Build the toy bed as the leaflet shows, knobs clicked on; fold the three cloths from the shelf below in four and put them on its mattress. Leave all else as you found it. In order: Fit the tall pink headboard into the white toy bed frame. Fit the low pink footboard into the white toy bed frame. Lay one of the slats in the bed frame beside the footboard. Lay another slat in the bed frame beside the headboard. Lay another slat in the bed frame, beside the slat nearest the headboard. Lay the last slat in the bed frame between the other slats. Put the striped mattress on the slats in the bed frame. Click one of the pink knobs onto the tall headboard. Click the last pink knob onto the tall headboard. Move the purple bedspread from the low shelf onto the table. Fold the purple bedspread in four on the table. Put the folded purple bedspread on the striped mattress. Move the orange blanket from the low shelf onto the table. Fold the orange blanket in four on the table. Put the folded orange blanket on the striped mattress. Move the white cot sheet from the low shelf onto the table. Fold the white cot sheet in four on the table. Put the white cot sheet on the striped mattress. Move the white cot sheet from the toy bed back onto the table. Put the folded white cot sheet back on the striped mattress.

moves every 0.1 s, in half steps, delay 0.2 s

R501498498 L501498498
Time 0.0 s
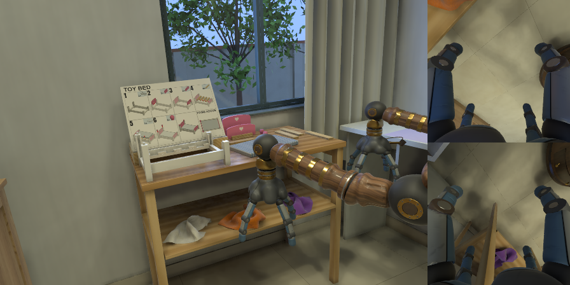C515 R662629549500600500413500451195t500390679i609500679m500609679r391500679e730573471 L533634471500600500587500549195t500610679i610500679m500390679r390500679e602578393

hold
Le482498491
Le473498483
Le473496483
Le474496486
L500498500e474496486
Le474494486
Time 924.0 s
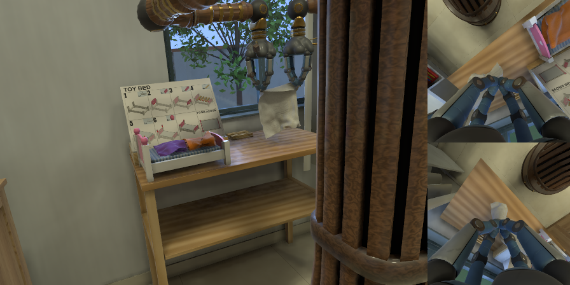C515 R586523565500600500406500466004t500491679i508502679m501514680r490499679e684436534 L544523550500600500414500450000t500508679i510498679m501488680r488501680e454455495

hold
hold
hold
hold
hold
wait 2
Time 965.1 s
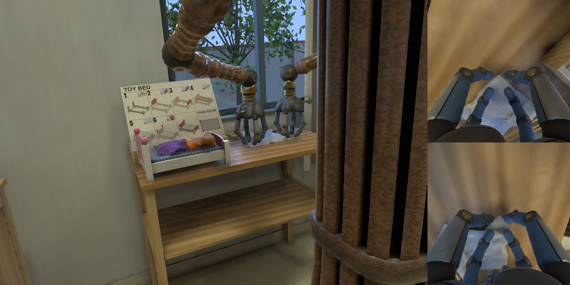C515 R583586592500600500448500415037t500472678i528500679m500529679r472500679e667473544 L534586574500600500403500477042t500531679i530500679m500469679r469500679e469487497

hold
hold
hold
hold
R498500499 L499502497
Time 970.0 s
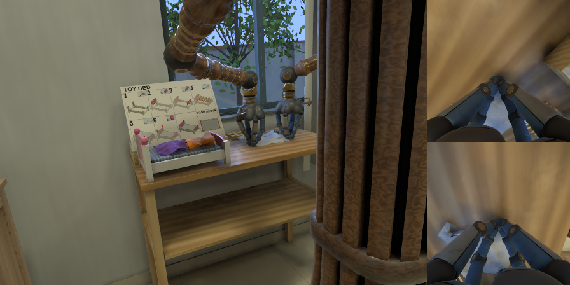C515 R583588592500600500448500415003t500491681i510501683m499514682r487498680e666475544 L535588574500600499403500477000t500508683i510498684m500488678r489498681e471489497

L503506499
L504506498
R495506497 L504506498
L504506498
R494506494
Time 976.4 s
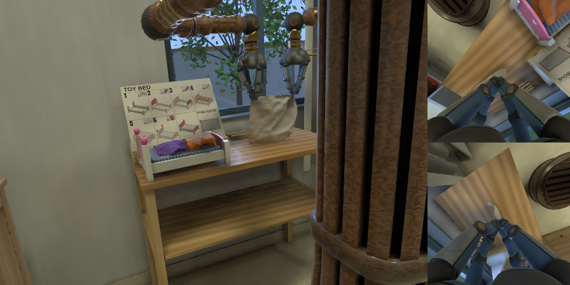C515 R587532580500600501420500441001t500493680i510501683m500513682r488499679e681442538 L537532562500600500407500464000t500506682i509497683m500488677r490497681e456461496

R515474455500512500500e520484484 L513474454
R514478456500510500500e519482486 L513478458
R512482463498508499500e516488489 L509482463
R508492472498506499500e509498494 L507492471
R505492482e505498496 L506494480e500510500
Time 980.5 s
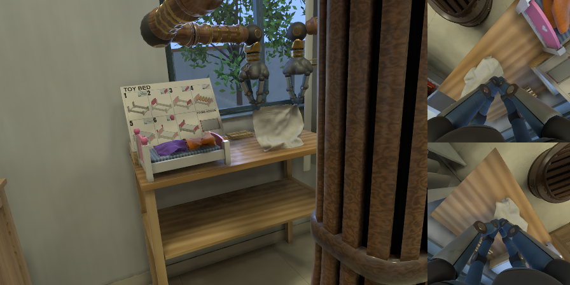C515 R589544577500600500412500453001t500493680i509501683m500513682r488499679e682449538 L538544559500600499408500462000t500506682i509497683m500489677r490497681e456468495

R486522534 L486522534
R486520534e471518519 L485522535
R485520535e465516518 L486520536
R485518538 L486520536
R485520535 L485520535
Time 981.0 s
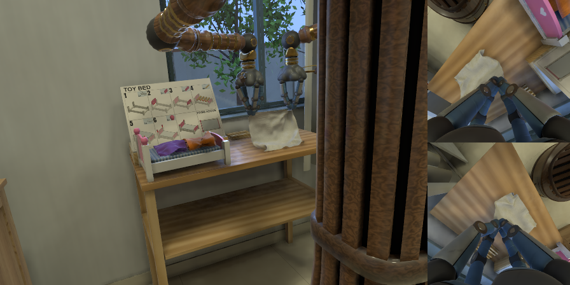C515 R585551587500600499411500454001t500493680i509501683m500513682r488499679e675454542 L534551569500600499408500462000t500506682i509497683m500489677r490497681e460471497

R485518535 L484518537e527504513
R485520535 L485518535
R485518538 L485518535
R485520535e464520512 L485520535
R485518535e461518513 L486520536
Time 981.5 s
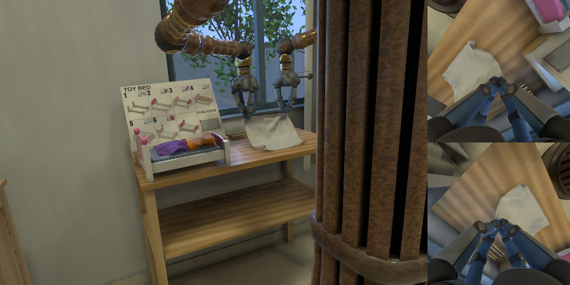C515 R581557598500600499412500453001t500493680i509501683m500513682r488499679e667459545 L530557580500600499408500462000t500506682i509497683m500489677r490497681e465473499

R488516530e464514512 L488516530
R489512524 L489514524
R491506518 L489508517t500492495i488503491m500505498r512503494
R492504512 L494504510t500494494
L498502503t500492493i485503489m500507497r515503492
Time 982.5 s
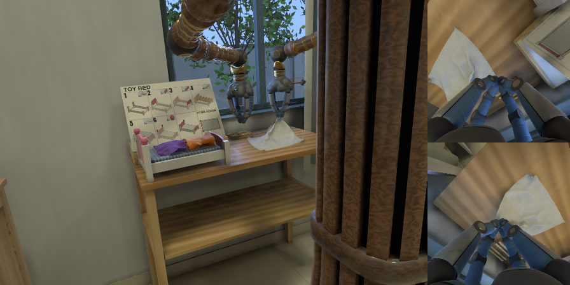C515 R577563610500600500411500453001t500493680i509501683m500513682r488499679e657464549 L526564592500600500408500462000t500509680i511499681m501489677r490499681e474476502

Lt500495497i491500495m499501499r508500495
L501500498500498500500t500502498i498500497m499496500r501500497
L504504500500496500500t500513500i514500500m499487501r487500500
L508508503500492500500t500519500i521500501m500482501r481500499
L508510505500490500500t500518500i519500499r481500500
L510512506502486501500i510501498m500492501
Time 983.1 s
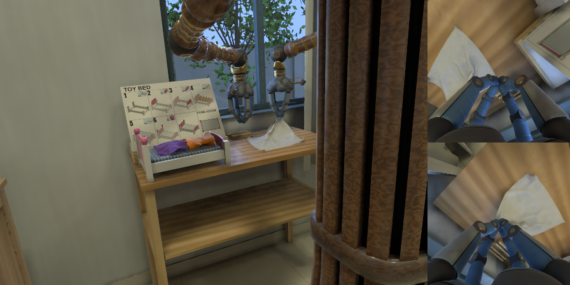C515 R577563610500600500411500454001t500493680i509501683m500513682r488499679e657464549 L527564592500600500408500460011t500514679i514498680m500483677r487499679e475476502

L512516508502484501500m500497501r495501500
L513518509501484498500i501501500
L516518508501484498500
L513518509502484501500
L513518509502484501500t500499500r501501500
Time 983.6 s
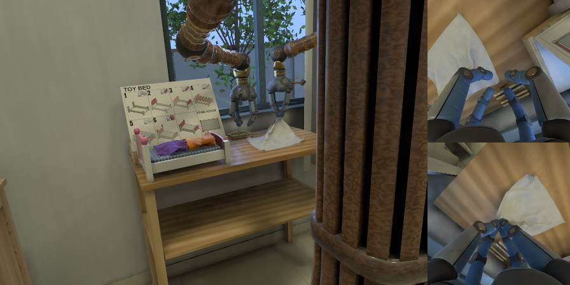C515 R577563610500600500411500454001t500493680i509501683m500513682r488499679e657464549 L529568595500600500414500450043t500531679i531499679m500469679r468499679e481479504

L513516509500484500500
L513516509500484500500
L513518509502484501500
L513518509503484499500e550502508
L513516509503484499500e552502507
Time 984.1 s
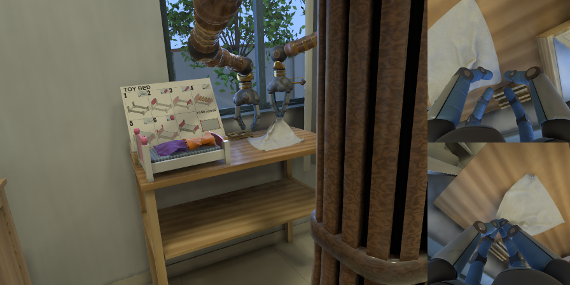C515 R577563610500600500411500454001t500493680i509501683m500513682r488499679e657464549 L534573598500600499422500437042t500531679i531500679m500469679r469500679e491482505

L512514508502484501500
L512516503500486500500
L508510503500488500500
L506506502502492501500
L504504500502494501500
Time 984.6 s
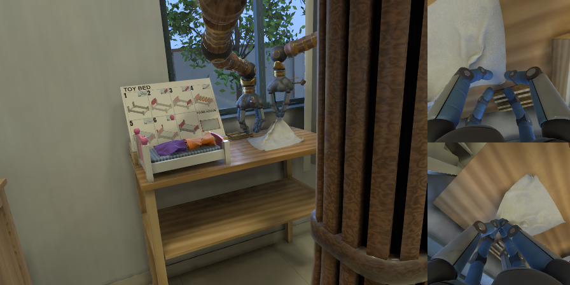C515 R577564610500600500411500454001t500493680i510501683m500513682r488499679e657464549 L538579602500600499434500425042t500531679i531500679m500469679r469500679e502483506

hold
hold
hold
hold
hold
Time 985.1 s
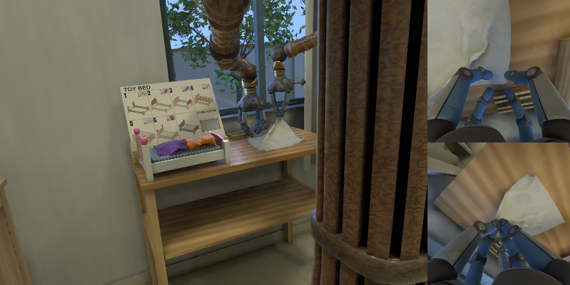C515 R577563610500600500411500454001t500493680i509501683m500513682r488499679e657464549 L539581603500600500438500422042t500531679i531500679m500469679r469500679e507484506

L501496491
L499496490
hold
hold
hold
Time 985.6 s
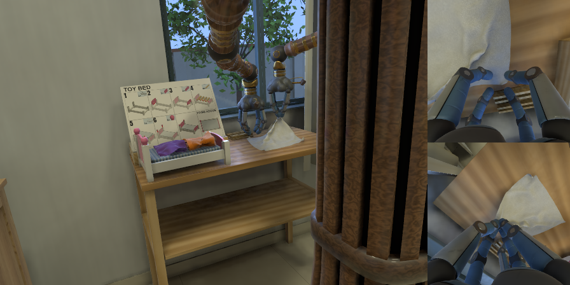C515 R577563610500600500411500454001t500493680i510501683m500513682r488499679e657464549 L539581603500600500438500422042t500531679i531500679m500469679r469500679e506484506

L502506494
L503516492
L504520490
L501518491
L500508493
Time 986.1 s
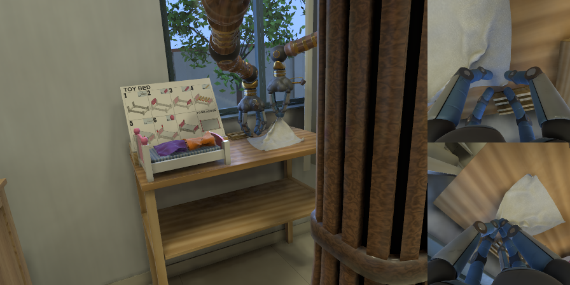C515 R577563610500600500411500454001t500493680i509501683m500513682r488499679e657464549 L540583602500600500438500422042t500531679i531500679m500469679r469500679e508485506

hold
hold
hold
L499506494
L499514494
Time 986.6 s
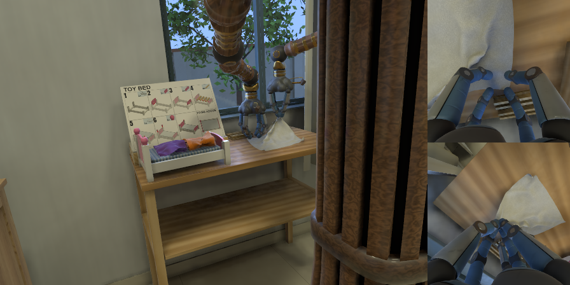C515 R577563610500600500411500454001t500493680i509501683m500513682r488499679e657464549 L540586602500600500438500422042t500531679i531500679m500469679r469500679e510486506

L499510490
hold
hold
L498496492
hold
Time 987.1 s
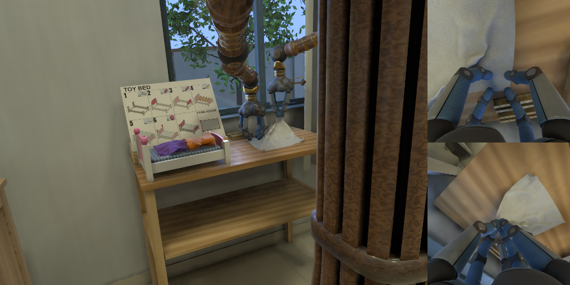C515 R577564610500600500411500454001t500493680i510501683m500513682r488499679e657464549 L540588603500600500438500422042t500531679i531500679m500469679r469500679e514487505

hold
hold
hold
L496496488
L496494488
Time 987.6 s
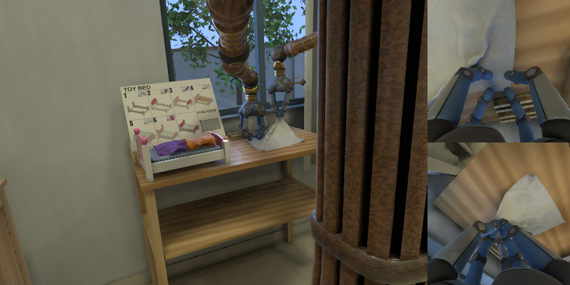C515 R577563610500600500411500454001t500493680i510501683m500513682r488499679e657464549 L540589603500600500438500422042t500531679i531500679m500469679r469500679e515487505

hold
L499496490
L499496490
hold
hold
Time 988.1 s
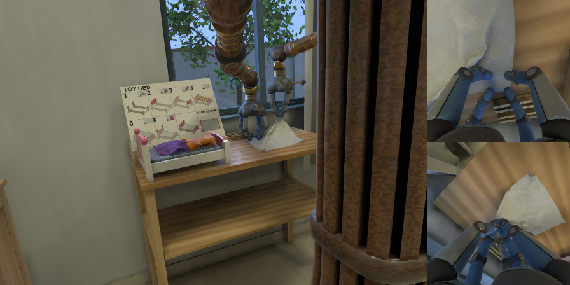C515 R577563610500600500411500454001t500493680i510501683m500513682r488499679e657464549 L540588602500600500438500422042t500531679i531500679m500469679r469500679e512487505

L498498492
L498500492
L498502492
L498504492
Li499500500
hold
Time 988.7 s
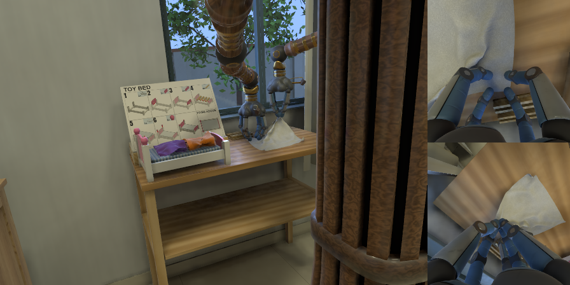C515 R577563610500600500411500454001t500493680i509501683m500513682r488499679e657464549 L540589602500600500438500422042t500531679i531500679m500469679r469500679e513487505

Lm500500501
R498498499 L498506489t500501500
hold
L498504489
Lt500501501
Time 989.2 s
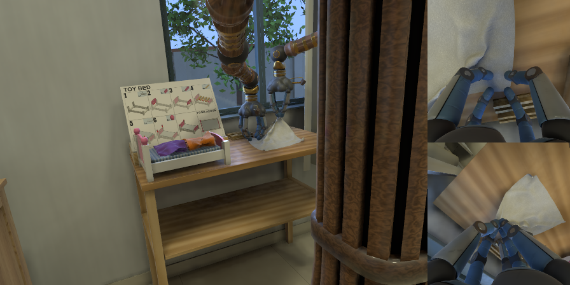C515 R577563610500600500411500454001t500493680i509501683m500513682r488499679e657464549 L540589602500600500438500422041t500530678i530500679m500470678r469500679e514487505

Li501500500r500499500
hold
Lm500498501
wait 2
Lt500496500i496500500m500504500r505500500
hold
Lt500495500i495500500m500504500r505500500
Lt500496500i496500500m500504500r505500500
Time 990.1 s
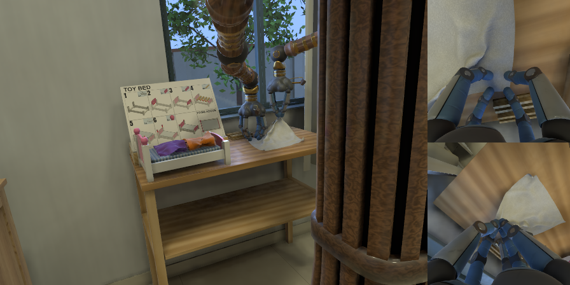C515 R577563610500600500411500454001t500493680i510501683m500513682r488499679e657464549 L540589602500600500438500422037t500528679i529500679m500472679r472500679e514488505

L499504490t500496500i496500500m500504500r505500500
Lt500496501i496500501m500504501r505500500
Lt500496501i496500501m500504501r505500500
Lt500496500i496500500m500504500r505500500
Lt500495500i495500500m500505500r505500500
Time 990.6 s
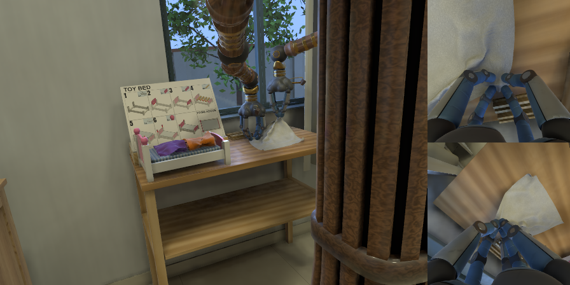C515 R577563610500600500411500453001t500493680i510501683m500513682r488499679e657464549 L540589602500600500438500422023t500521679i522500679m500478679r479500679e514487505

Lt500495500i495500500m500504500r505500500
Lt500496500i496500500m500504500r505500500
Lt500496500i495500500m500504500r506500500
Lt500495500i495500500m500505500r506500499
L500504488t500499500i494500500m500506500r507500499
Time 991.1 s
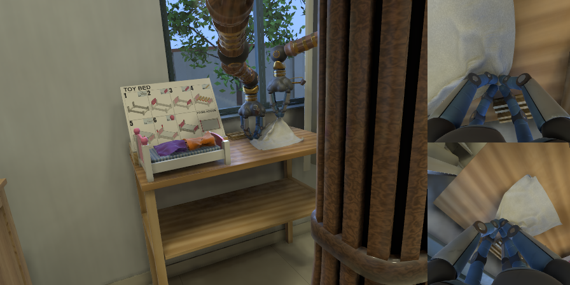C515 R577563610500600500411500454001t500493680i510501683m500513682r488499679e657464549 L540589603500600500438500422011t500514679i516500679m500484679r485500680e514487505

Lt500498499i497500499m500503499r504500498
Lt500493497i492500496m500508496r510501495
L499506487t500489495i488500493m500512493r514500492
L499504487i486500493m500513493r515500492
L498502489t500491495i487500493r515501492
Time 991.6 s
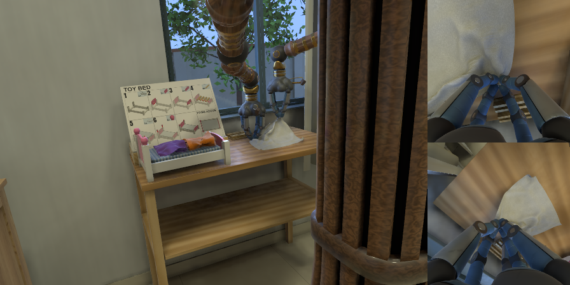C515 R577563610500600500411500454001t500493680i509501683m500513682r488499679e657464549 L540588603500600500438500422009t500514680i514500680m500486680r486500681e514487505

Lm500513493
hold
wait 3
L499504490
hold
hold
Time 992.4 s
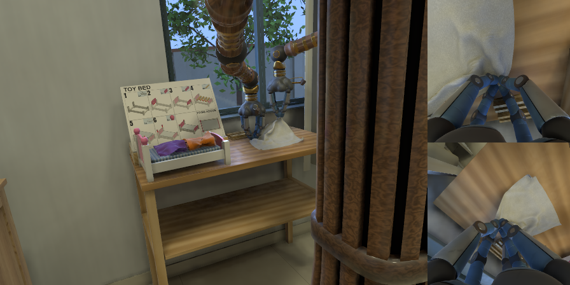C515 R577563610500600500411500454001t500493680i510501683m500513682r488499679e657464549 L540588602500600500438500422006t500512679i513500680m500486680r486499680e513487505

hold
L498502489
hold
hold
hold
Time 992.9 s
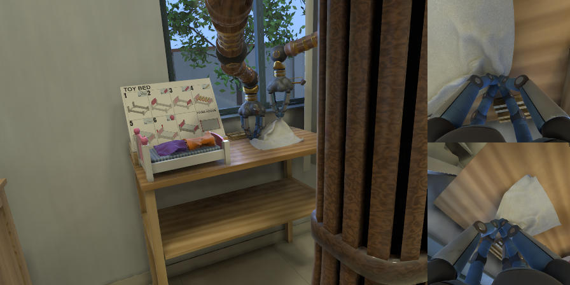C515 R577563610500600500411500454001t500493680i510501683m500513682r488499679e657464549 L540588602500600500438500422006t500512679i513500680m500486680r486499680e513487505

L499504490
hold
hold
hold
hold
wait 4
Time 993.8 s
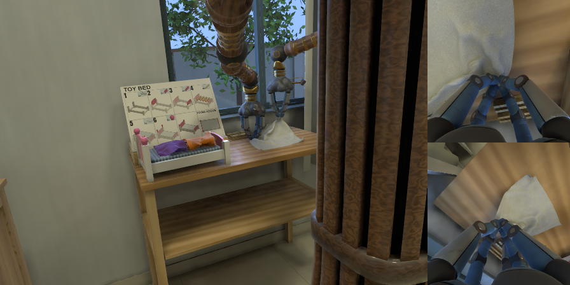C515 R577563610500600500411500454001t500493680i510501683m500513682r488499679e657464549 L540588602500600500438500422006t500512679i513500680m500486680r486499680e513487505

L498502489
hold
hold
L499504490
hold
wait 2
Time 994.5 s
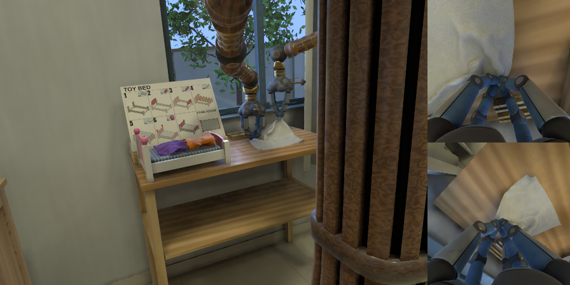C515 R577563610500600500411500454001t500493680i509501683m500513682r488499679e657464549 L540588602500600500438500422006t500512679i513500680m500486680r486499680e513487505

L498500489t500489494i484500491m500516491r518501490
L498494489t500483490i476500484m500525484r527501483
L498488489t500479487i470500479m500530479r533501478
L496480491t500480487m500530479
L496472491t500480487m500530479r532502478
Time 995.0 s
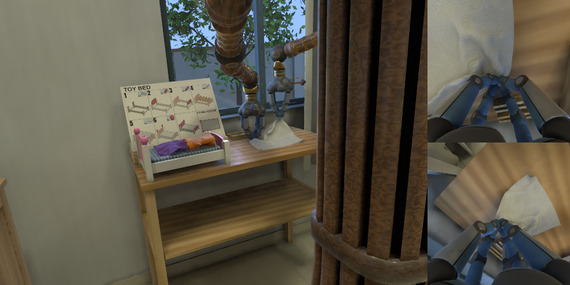C515 R577564610500600500411500454001t500493680i510501683m500513682r488499679e657464549 L540588602500600500438500422005t500511679i512501679m500487680r487498680e511487505

L495468490
L495468490
L493468488
L493470486
L491472485
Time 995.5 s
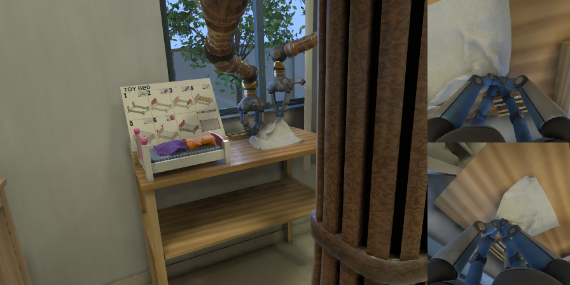C515 R577563610500600500411500454001t500493680i510501683m500513682r488499679e657464549 L539582601500600500438500422004t500510679i510502678m500487679r487498680e502485506

L491474485
L489474484
L489472484
L488472485e481486497
L488474485e484486499
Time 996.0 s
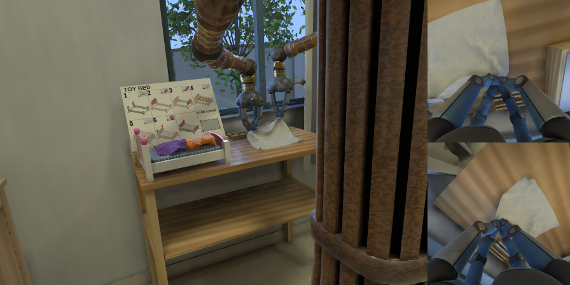C515 R577563610500600500411500454001t500493680i510501683m500513682r488499679e657464549 L537575598500600500438500422004t500510679i510502678m500487679r487498680e492483505

L489476484e485490498
L491478485
L491480487
L494484491
L495488492
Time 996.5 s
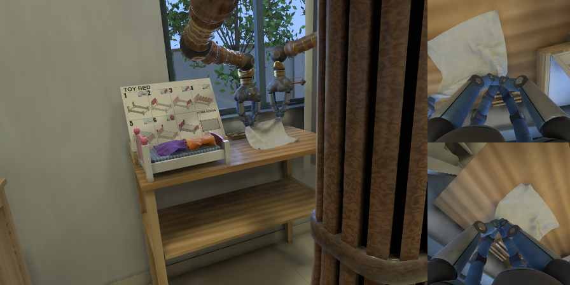C515 R577563610500600500411500454001t500493680i510501683m500513682r488499679e657464549 L534568595500600500438500422004t500510679i510502678m500487679r487498680e483479504

hold
hold
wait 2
L499498497
L500500500
L501500503
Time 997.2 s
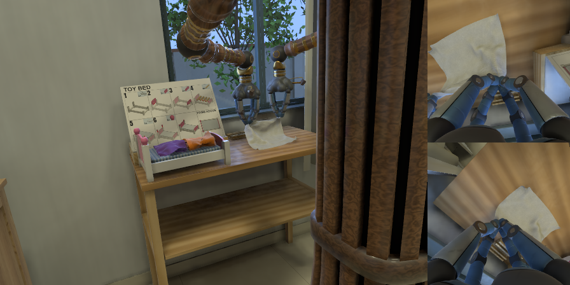C515 R577564610500600500411500454001t500493680i510501683m500513682r488499679e657464549 L533566594500600500438500422004t500510679i510502678m500487679r487498680e481478504

hold
L499498497
hold
hold
R499490497 L498492496501498498500
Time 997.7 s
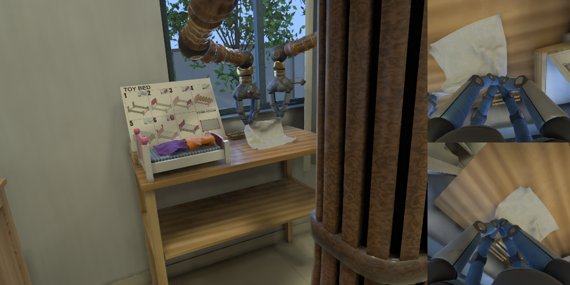C515 R577564610500600500411500454001t500493680i510501683m500513682r488499679e657464549 L533566594500600500438500422004t500510679i510502678m500487679r487498680e483478504

R498484499 L497484498501496498500
R496476500 L496474500500494500500
R496468500 L496468500500492500500
R496460500 L494460498500490500500
R496454500 L492454497500490500500
